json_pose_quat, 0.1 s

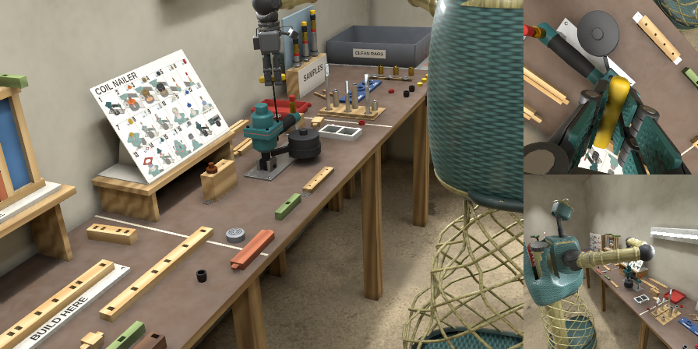R 681 -218 298, 0 0 -100, -28 96 0, 17. Base. Camera 13 1521 845, 35 -84 -42, -93 -35 -9
{"arm": {"position": [0.681, -0.218, 0.298], "rotation": [0.000, -0.142, 0.990, 0.001], "gripper": 0.017}, "base": [0.000, 0.000, 0.000]}

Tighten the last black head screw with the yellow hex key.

{"arm": {"position": [0.680, -0.219, 0.299], "rotation": [-0.001, -0.140, 0.990, 0.002], "gripper": 0.000}}
